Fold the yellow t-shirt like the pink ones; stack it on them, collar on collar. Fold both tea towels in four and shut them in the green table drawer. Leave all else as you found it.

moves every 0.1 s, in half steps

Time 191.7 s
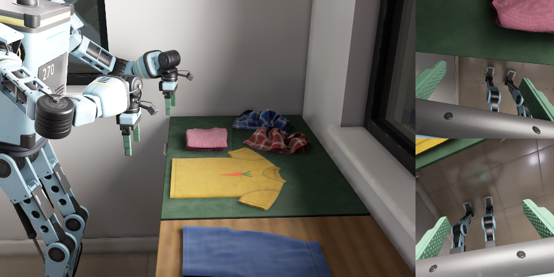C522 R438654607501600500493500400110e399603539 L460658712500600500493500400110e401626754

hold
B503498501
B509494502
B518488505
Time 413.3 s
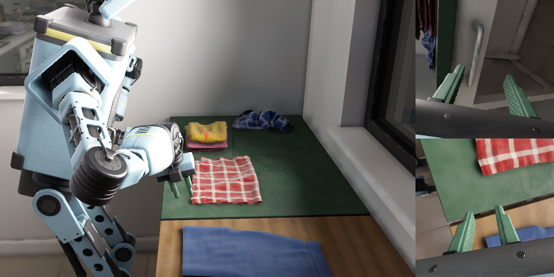C522 R485667550522595523597476504031e446609464 L437701708592539505461592498060e414617739

L510502498501500487500e498518490
hold
hold
L501500501500500500490
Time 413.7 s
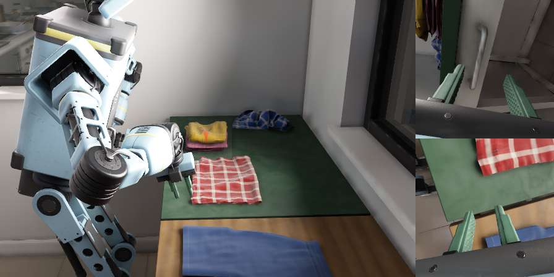C522 R485667550522595523597476504031e446609464 L439701708595530505470595498060e414619737

L513498507501500496500
L527498512503500489479e492504500
L534498514501500484500e487508499
L533500512500500486496e490508496
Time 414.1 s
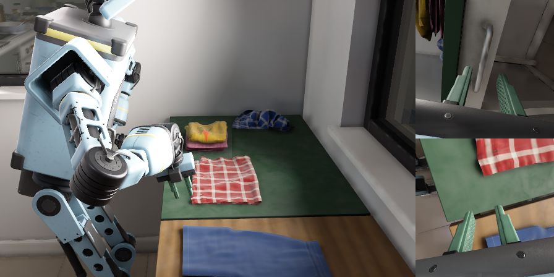C522 R485668550522595523597476504031e446609464 L444701710597524505476597499038e413620737

L534500508500500489500e499508496
L534502505500500492500
L534504502
L535504501
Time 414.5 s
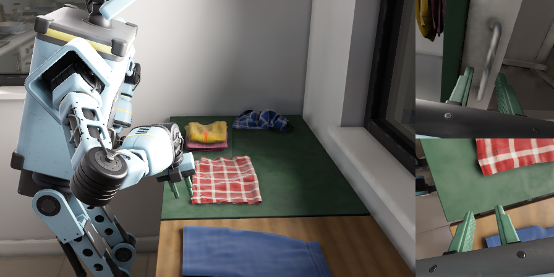C522 R485667550522595523597476504031e446609464 L451701711598517505483599499034e413621737

L534506502
L531506502500500500497
L518504501
hold
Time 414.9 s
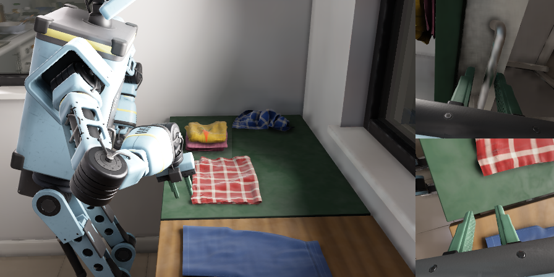C522 R485667550522595523597476504031e446609464 L457703711598517505483599499031e415622736

hold
L500500500
hold
hold
L500500500500500500469
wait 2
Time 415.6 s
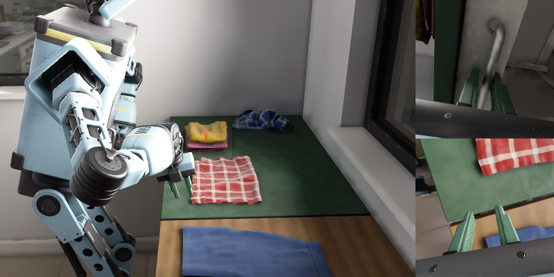C522 R485667550522595523597476504031e446609464 L457703711598518505482598499013e415622736

hold
hold
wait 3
L494496500
L487496499
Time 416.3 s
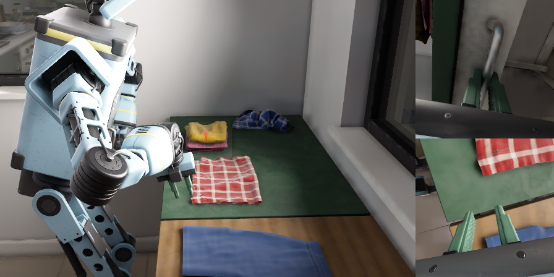C522 R485667550522595523597476504031e446609464 L457703711598517505483598499012e415622736

L479496499
L472496498
L469496498
L469496498
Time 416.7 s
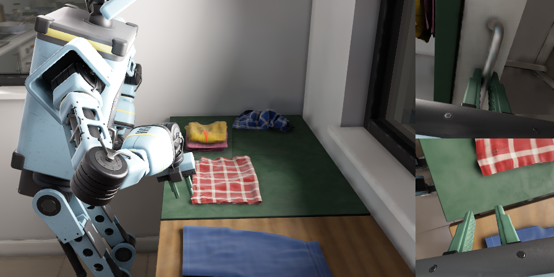C522 R485667550522595523597476504031e446609464 L454703711598517505483599498012e414622736

L469496498
L469496498
L469496498
L469496498
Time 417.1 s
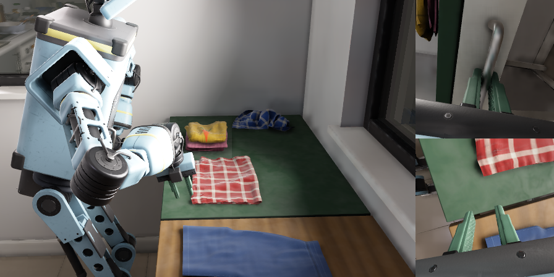C522 R485667550522595523597476504031e446609464 L450703711598517505483599498012e413623736

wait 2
L487496499
hold
L484496499
L472498498
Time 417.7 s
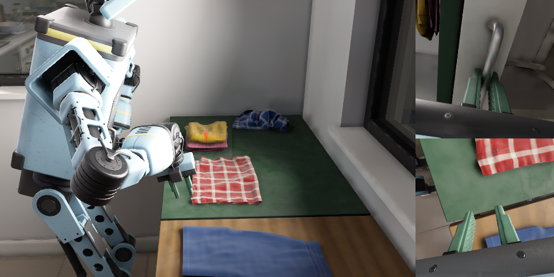C522 R485667550522595523597476504031e446609464 L449703711598517505483599498012e412623736

L459498496
L452498495
L452498495
L452498495
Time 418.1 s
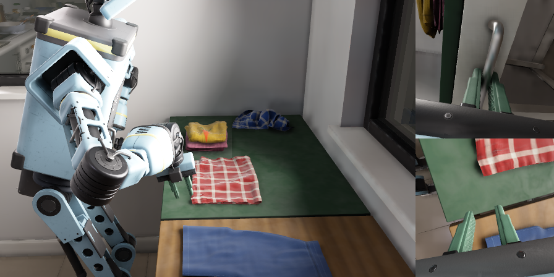C522 R485667550522595523597476504031e446609464 L442703711599516505484599498012e410624735

L452498495
L452500495
L452500495e470502496
L450500494e465502496
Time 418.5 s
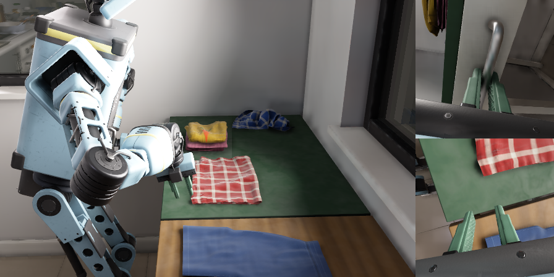C522 R485667550522595523597476504031e446609464 L434703710599516505484599498012e406626734

L449500495
L450500494
L452502495
L450502494e470502493
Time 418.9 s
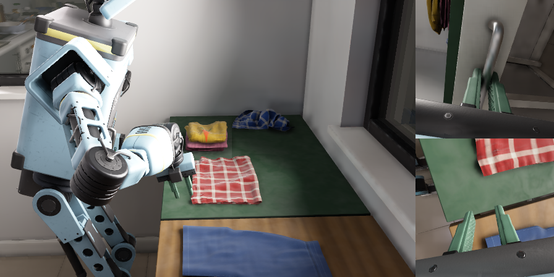C522 R485668550522595523597476504031e446609464 L427703710599516505484599498012e402627733

L450502494e463500495
L450502494e463500495
L452502492e466502492
L452504492e467502491
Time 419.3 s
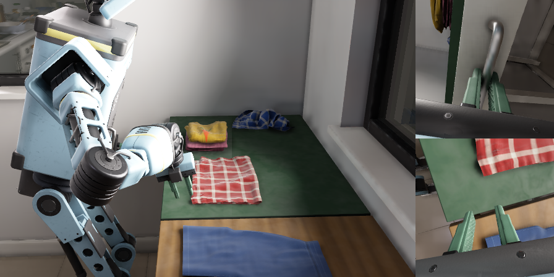C522 R485667550522595523597476504031e446609464 L419703710599516505484599498012e396627732

L452504492e465502491
L449504492e465502491
L450504491e466500489
L452504492e464500488
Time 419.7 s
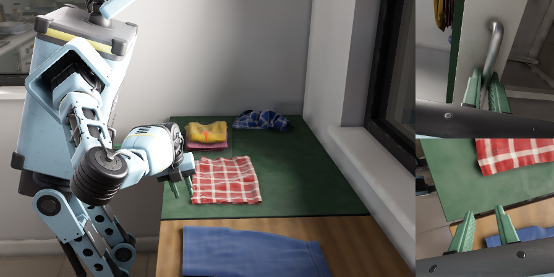C522 R485667550522595523597476504031e446609464 L412703709599516505485599498012e389627730

L453504491e464500488
L463504492
hold
hold
hold
